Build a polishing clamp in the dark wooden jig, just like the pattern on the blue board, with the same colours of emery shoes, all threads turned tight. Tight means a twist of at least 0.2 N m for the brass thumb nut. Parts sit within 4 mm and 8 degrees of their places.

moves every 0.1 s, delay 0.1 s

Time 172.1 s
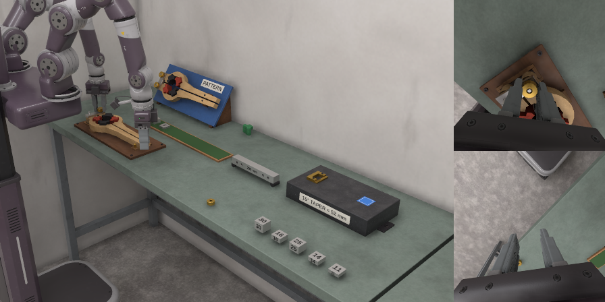C526 R436692658500600500493500600038e413568664 L364722813500600500599500487026e349599797

L499500499500511499500
hold
hold
L499500500500488500511
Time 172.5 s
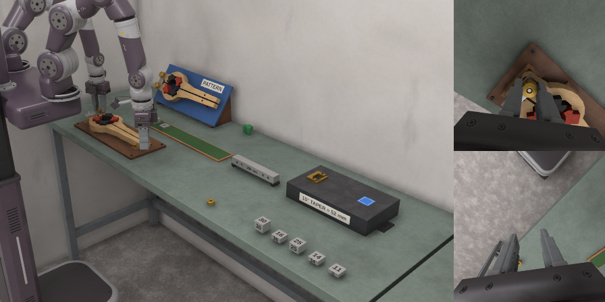C526 R436692658500600500493500600038e413568664 L364722813501600500596499471026e348599797

L499500500500474500500
L499499500500461500500
L499499500500452500500
L499499500500448500500
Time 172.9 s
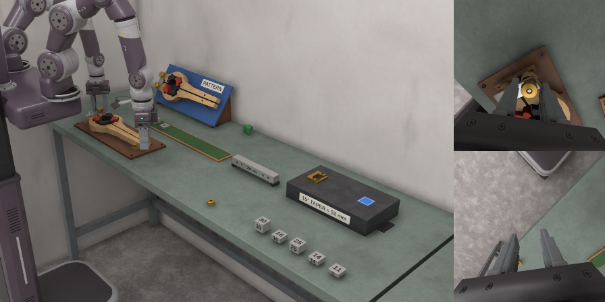C526 R436692658500600500493500600038e413568664 L364722813501600500599499513037e349599797

L499499500500447501500
L499499500500447501500
L499500500501451500500
L499500499501469500500
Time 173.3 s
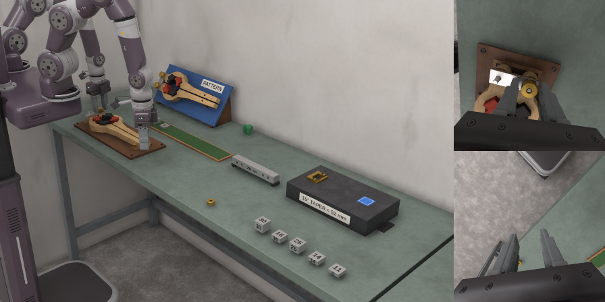C526 R436692658500600500493500600038e413568664 L364722813500600501561500579037e349599797

L499499499500488500500
hold
hold
L499499500500501500463
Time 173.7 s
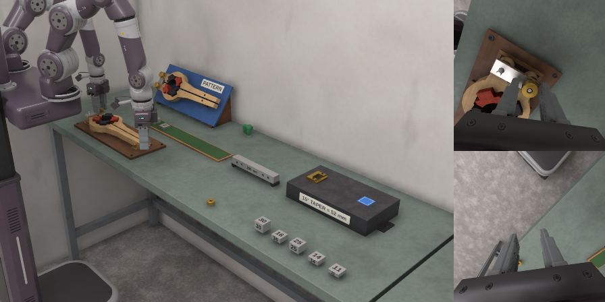C526 R436692658500600500493500600038e413568664 L364722813500600501545499589037e349599796

hold
hold
hold
L499500500500503500500
L499500500500519500500
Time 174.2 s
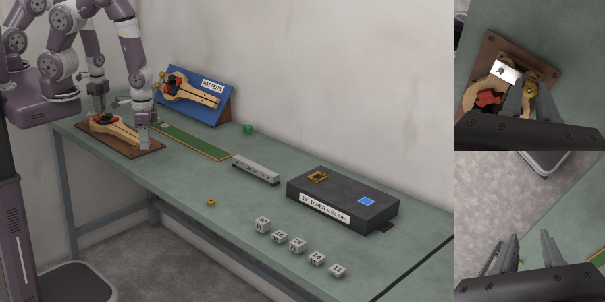C526 R436692658500600500493500600038e413568664 L364722813500600501546499589026e349599796

L499500500500534500500
L499500500500528499500
hold
L499499500500502500500
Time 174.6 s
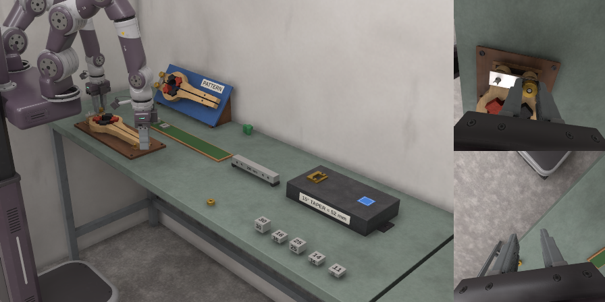C526 R436692658500600500493500600038e413568664 L364722813500600501573499568026e349599797

hold
hold
L499499500500519500500
L499499500499538500500
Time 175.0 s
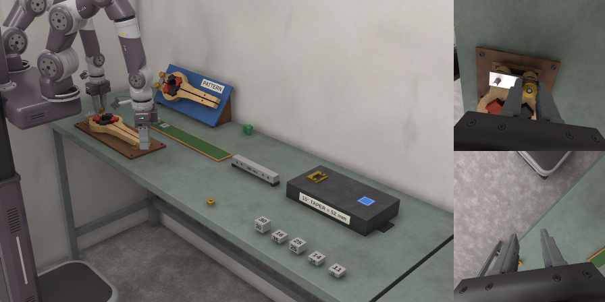C526 R436692658500600500493500600038e413568664 L364722813500600501576499566026e349599797

L499499500499547499500
L499499500500545499500
L499499500500529499500
L499499500500512500500
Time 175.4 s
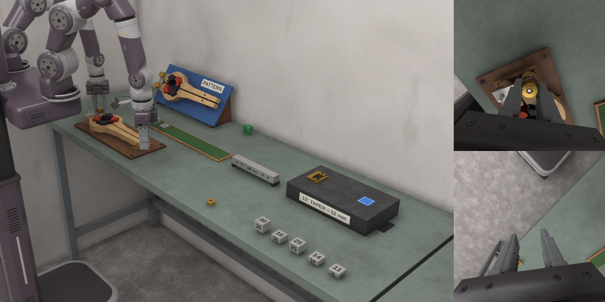C526 R436692658500600500493500600038e413568664 L364722813501600500600499509027e349599797

hold
hold
L499500500500500500511
hold
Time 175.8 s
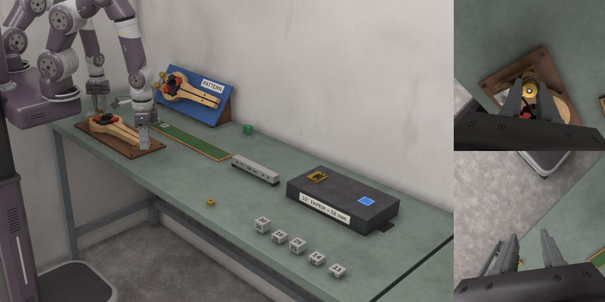C526 R436692658500600500493500600038e413568664 L364722813500600500600500504026e349599797

hold
hold
L499499499500497500500
L499499499500480500500
